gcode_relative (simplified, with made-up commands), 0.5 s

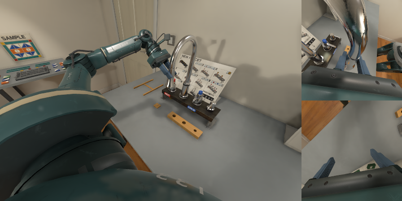R 417 -308 394, 0 1 -100, 42 91 1, 110. L 468 328 311, 11 -78 -62, -99 -15 0, 31. Base. Head 47 40. Camera 86 63 534, 52 56 -64, 73 -68 0

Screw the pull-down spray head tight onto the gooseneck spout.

T2 G91 G1 X2.2 Y2.1 Z0.1 A0.2 B0.1 C40.4 S22.7
